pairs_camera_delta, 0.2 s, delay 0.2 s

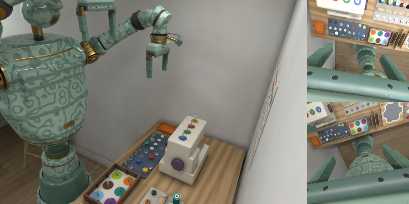R -173 -219 691, 1 90 44, -55 37 -75, 110. L 16 -132 902, -4 89 46, -54 37 -75, 110. Base. Camera 847, 4 -88 -46

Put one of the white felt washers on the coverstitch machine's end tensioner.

R: position x=+0 y=+0 z=+0 | L: position x=+0 y=+0 z=+0 | base forward=+37 left=-11 turn_left=+1.5
